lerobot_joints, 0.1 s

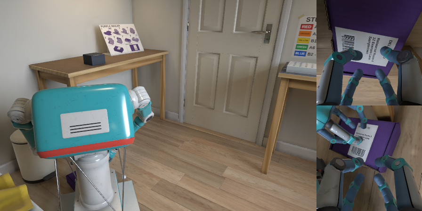R joints 71 32 -103 70 -15 2 -118, 447 -45 145, 12 67 -73, 0 -74 -68, 30, tips 0 -22 123, 22 0 123, 0 22 123, -22 0 123. L joints 52 13 -52 60 -150 58 132, 467 71 108, 8 -14 -99, 14 98 -13, 45, tips 0 34 126, 24 0 123, 0 -25 123, -25 0 124. Torso joints 20. Base. Camera -938 -60 1133, 88 -27 -38, -29 -96 0
{"right_j1.pos": 71.3, "right_j2.pos": 31.9, "right_j3.pos": -102.6, "right_j4.pos": 70.0, "right_j5.pos": -15.2, "right_j6.pos": 2.3, "right_j7.pos": -118.5, "right_grip.pos": 24, "right_thumb_x.pos": 0.0, "right_thumb_y.pos": -21.9, "right_thumb_z.pos": 123.1, "right_index_x.pos": 21.9, "right_index_y.pos": 0.0, "right_index_z.pos": 122.8, "right_middle_x.pos": 0.0, "right_middle_y.pos": 21.9, "right_middle_z.pos": 123.0, "right_ring_x.pos": -21.8, "right_ring_y.pos": 0.0, "right_ring_z.pos": 123.4, "left_j1.pos": 51.9, "left_j2.pos": 13.4, "left_j3.pos": -51.7, "left_j4.pos": 59.7, "left_j5.pos": -150.0, "left_j6.pos": 58.4, "left_j7.pos": 132.1, "left_grip.pos": 36, "left_thumb_x.pos": 0.0, "left_thumb_y.pos": 33.9, "left_thumb_z.pos": 125.6, "left_index_x.pos": 24.3, "left_index_y.pos": 0.0, "left_index_z.pos": 122.9, "left_middle_x.pos": 0.0, "left_middle_y.pos": -24.7, "left_middle_z.pos": 123.1, "left_ring_x.pos": -25.1, "left_ring_y.pos": 0.0, "left_ring_z.pos": 123.5, "t1.pos": 20.3, "forward.pos": 0.0, "left.pos": 0.0, "turn_left.pos": 0.0}

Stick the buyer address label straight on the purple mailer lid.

{"right_j1.pos": 71.1, "right_j2.pos": 31.8, "right_j3.pos": -102.5, "right_j4.pos": 69.8, "right_j5.pos": -15.2, "right_j6.pos": 2.5, "right_j7.pos": -118.5, "right_grip.pos": 24, "right_thumb_x.pos": 0.0, "right_thumb_y.pos": -22.4, "right_thumb_z.pos": 122.8, "right_index_x.pos": 22.1, "right_index_y.pos": 0.0, "right_index_z.pos": 122.6, "right_middle_x.pos": 0.0, "right_middle_y.pos": 22.0, "right_middle_z.pos": 123.3, "right_ring_x.pos": -22.1, "right_ring_y.pos": 0.0, "right_ring_z.pos": 123.4, "left_j1.pos": 53.8, "left_j2.pos": 11.2, "left_j3.pos": -55.5, "left_j4.pos": 57.5, "left_j5.pos": -148.6, "left_j6.pos": 62.9, "left_j7.pos": 130.9, "left_grip.pos": 29, "left_thumb_x.pos": 0.0, "left_thumb_y.pos": 25.4, "left_thumb_z.pos": 123.1, "left_index_x.pos": 24.5, "left_index_y.pos": 0.0, "left_index_z.pos": 122.9, "left_middle_x.pos": 0.0, "left_middle_y.pos": -25.1, "left_middle_z.pos": 123.2, "left_ring_x.pos": -25.0, "left_ring_y.pos": 0.0, "left_ring_z.pos": 123.5, "t1.pos": 20.6, "forward.pos": 0.0, "left.pos": 0.0, "turn_left.pos": 0.0}
